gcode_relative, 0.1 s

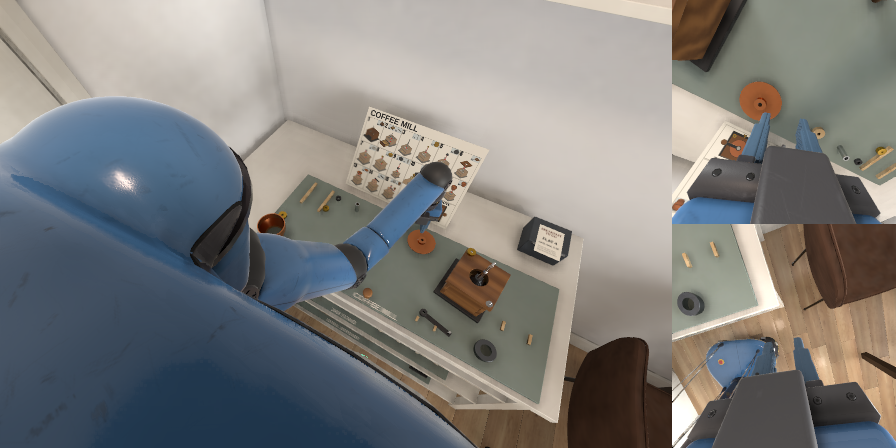R 366 -404 173, 26 2 -97, 9 -100 0, 28. L 595 187 136, 0 0 -100, -54 84 0, 39. Base. Camera 82 47 882, 40 37 -84, 67 -74 0

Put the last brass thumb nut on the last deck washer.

T2 G91 G1 X-6.8 Y27.0 Z-6.5 A-0.3 B0.3 C6.3 S38.8
